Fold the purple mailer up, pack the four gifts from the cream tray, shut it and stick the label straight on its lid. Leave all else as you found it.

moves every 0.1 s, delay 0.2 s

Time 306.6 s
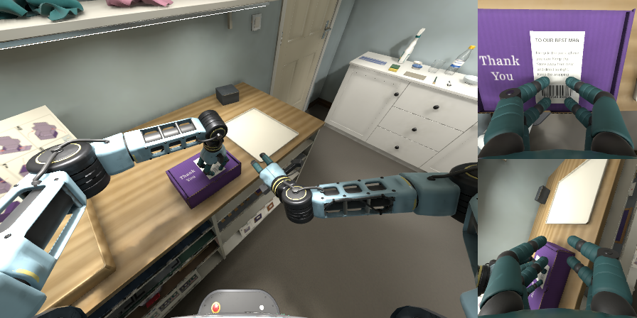C549 R520615345474541588559578481029t518477631i519523631m481523631r481477631e604564286 L476629353489599513575499566022t519519631i519481631m481483630r481520631e420566300 E500549

L478508516m500491503r500497501
L477508520m500491502r500496500
L477508521r500496500
L477508521m500492502r500496500
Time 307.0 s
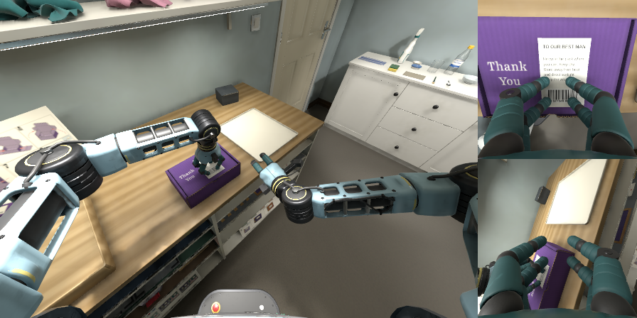C548 R520614346474540588559579481029t518477631i519523631m481523631r481477631e604564287 L471628355490599513575499566022t519519631i519481631m481482631r481524632e417566300 E500549

R499500501 L477508521
L477508521r500496500
L478508521r500496500
L478507520m500497501
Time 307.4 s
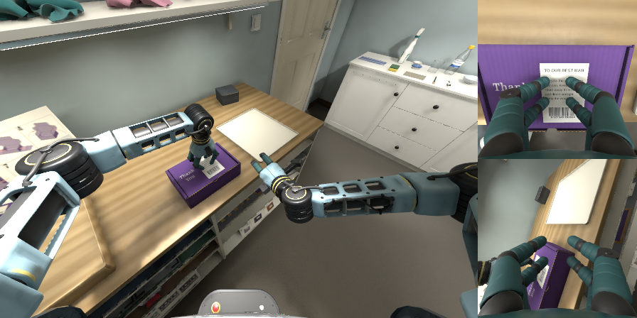C548 R520615346474541588559579481029t518477631i519523631m481523631r481477631e604564287 L465628361490599512575500566022t519519631i519481631m481479632r481521632e417565300 E500549

L479507520r500497500
L485507520m500499501
L495507518m500501501
L505507517m500503501r500499500
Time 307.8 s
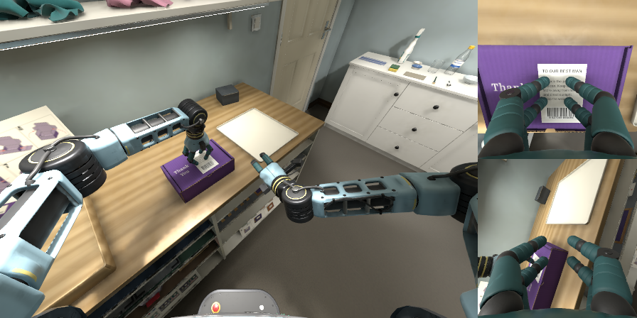C548 R520614346474541588559579481029t518477631i519523631m481523631r481477631e604564287 L459628368490599512575500566022t519519631i519481631m481476632r481519631e419565301 E500549

L511507516m500505501
L515507511m500507500r500502500
L517507500m500512499r500503500
L519508490m500516498
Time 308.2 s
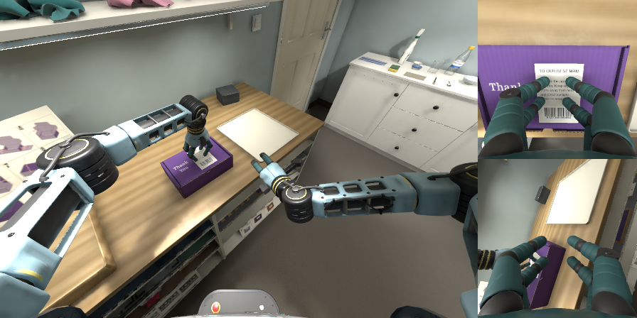C548 R520614346474541588559578481029t518477631i519523631m481523631r481477631e605564287 L461628374488599511575502566022t519519631i519481631m481469633r481516631e429564303 E500549

L518508483m500517498
L518508480m500515498
L518508479m500511499r500502501
L517507479r500503501
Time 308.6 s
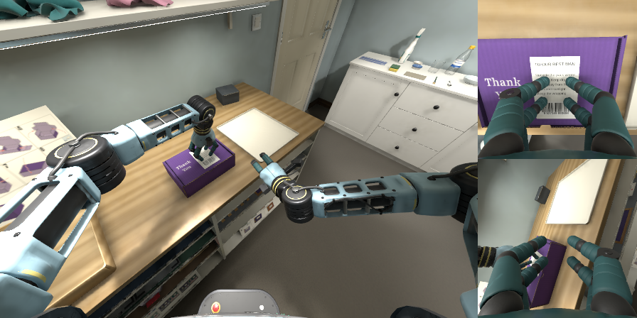C549 R520614346474541588559578481029t518477631i519523631m481523631r481477631e605564286 L466628371488599512576501566022t519519631i519481631m481479631r481518631e429565302 E500549

L518507478m500503500
L519507478m500501500r500504501
L520508478m500500501r500504502
L519509479m500498501r500504502
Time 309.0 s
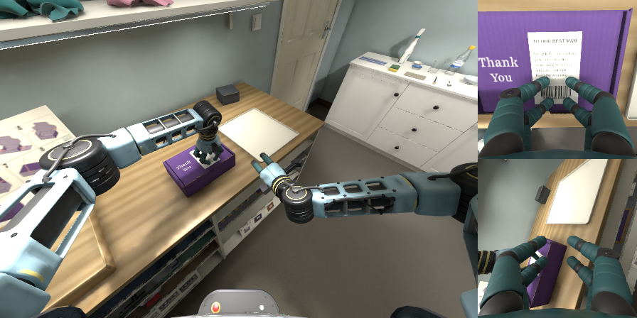C548 R520614345474541588559578481029t518477631i519523631m481523631r481477631e605564286 L472629364489598513575500566022t519519631i519481631m481487630r481517630e426565302 E500549

L517506479m500497501r500505502
L514507482i500499500m500496501r500505502
Lm500496501
Lt499500501i500497501m500496500r500505501
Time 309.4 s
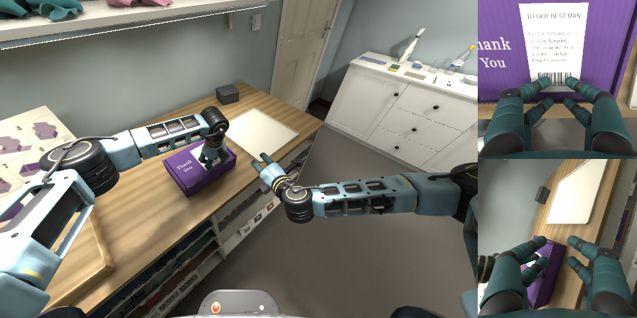C549 R520614345474541588559578481029t518477631i519523631m481523631r481477631e605564286 L477629358488598514575500566020t519519630i519483630m481486631r481518631e426566301 E500549

Lr500505501
Li500496502m500497500
Li500496502m500499500
Lt499501502i500495502r500505501
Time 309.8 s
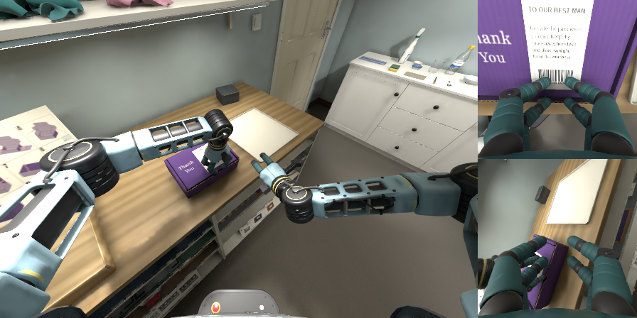C549 R520614345474541588559578481029t518477631i519523631m481523631r481477631e605564286 L479629356488598515575499566019t519518630i519483630m481481631r481518631e426566301 E500549

L501504496
L501495496t499502502
L501485496t499508501i500489501m500495500r500511501
L497476495t500513500i500489500m500491500r500516500
L492470491t500508499i500493499
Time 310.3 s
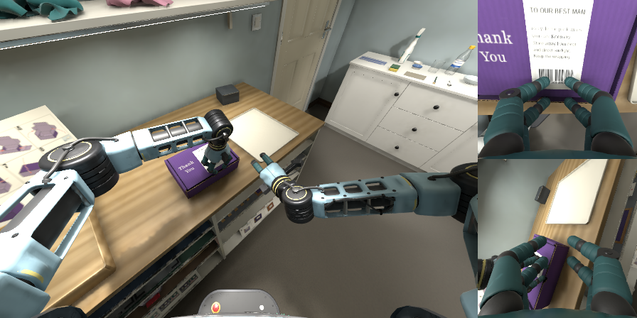C549 R520614345474541588559578481029t518477631i519523631m481523631r481477631e605564286 L479629355488598514575499566022t518519632i519480632m481481631r481520631e425566301 E500549

L481471479t501503499i500498499r500502499
L469472469r500496499
L460473461
L456473456
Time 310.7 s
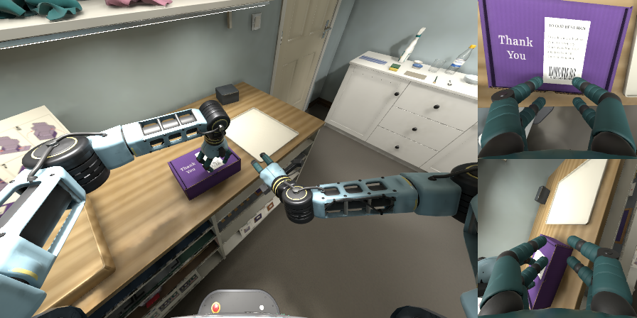C549 R520614345474541588559578481029t518477631i519523631m481523631r481477631e604564286 L477620352489598514575500566041t518529631i519471631m481473631r481533632e420562300 E500549

L454473454
L454472454
L454472454
L455473454
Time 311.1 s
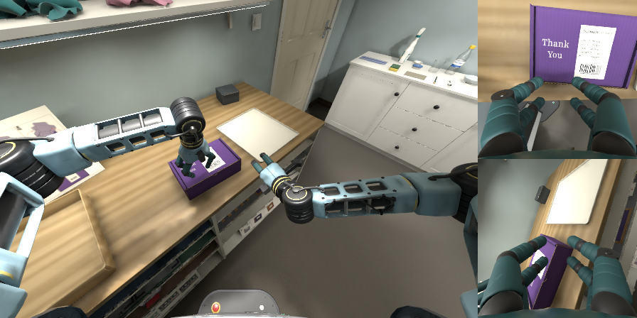C549 R520614345474541587559578481029t518477631i519523631m481523631r481477631e605564286 L463611339489598515576499566040t519528631i519472631m481472631r481529631e403559292 E500549

L460476459
L466480465
L478487477
hold
